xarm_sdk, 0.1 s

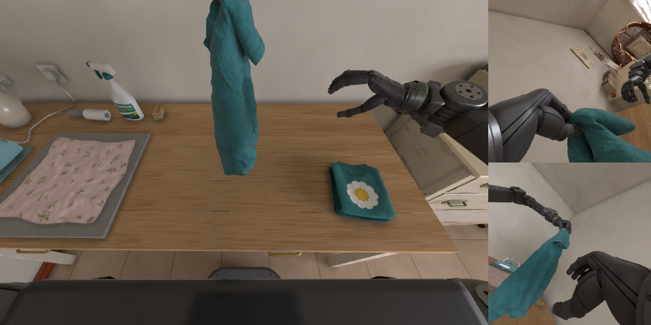R 472 -216 1156, 18 77 -61, 34 53 78, 50, tips 12 8 105, 18 71 105, 4 70 105, -10 71 102, -23 72 92. L 519 35 1331, 31 -47 -83, -45 70 -56, 0, tips 14 -30 106, 18 -42 106, 3 -40 107, -10 -38 102, -23 -39 92. Base. Head 0 54. Camera 126 -1 1403, 58 0 -81, 0 -100 0
right.set_servo_cartesian([471.7, -215.9, 1156.3, 128.0, -9.5, 159.7])
right.set_gripper_position(525)
right.move_thumb(12.5, 8.2, 104.6)
right.move_index(17.8, 70.9, 105.3)
right.move_middle(3.5, 70.3, 105.1)
right.move_ring(-10.2, 70.9, 102.3)
right.move_little(-22.9, 72.5, 91.8)
left.set_servo_cartesian([518.7, 35.4, 1331.1, -145.7, 0.1, -147.2])
left.set_gripper_position(0)
left.move_thumb(13.6, -29.8, 105.7)
left.move_index(18.0, -42.1, 105.5)
left.move_middle(3.5, -40.5, 106.7)
left.move_ring(-10.4, -38.5, 102.5)
left.move_little(-22.9, -39.4, 91.8)
base.move(0.0, 0.0, 0.0)
head.move(-0.1, 54.4)

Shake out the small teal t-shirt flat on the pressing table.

right.set_servo_cartesian([468.5, -216.8, 1150.8, 127.2, -10.4, 160.5])
right.set_gripper_position(532)
right.move_index(17.3, 70.8, 105.6)
right.move_middle(3.5, 70.8, 105.3)
right.move_little(-23.2, 72.6, 92.2)
left.set_servo_cartesian([518.3, 34.8, 1332.5, -145.6, 0.2, -147.3])
left.move_thumb(18.5, -69.8, 82.8)
left.move_index(14.9, -20.5, 94.3)
left.move_middle(4.6, -27.2, 98.8)
left.move_ring(-10.4, -38.4, 102.5)
left.move_little(-22.8, -39.4, 91.8)
base.move(0.0, -0.1, 0.0)
